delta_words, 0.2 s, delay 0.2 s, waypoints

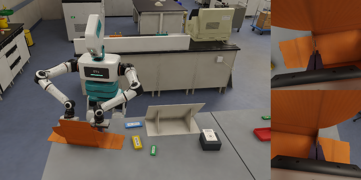R -485 1141 1071, -6 91 -41, -99 0 15, 2. L -246 1137 1079, 0 100 0, -99 0 14, 2. Base. Camera 1164, 0 55 83, 100 -1 0

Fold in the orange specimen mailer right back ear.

R down 6 tipnear 8 tipleft 1 close 2 L down 20 tipaway 0 close 2 B500500500
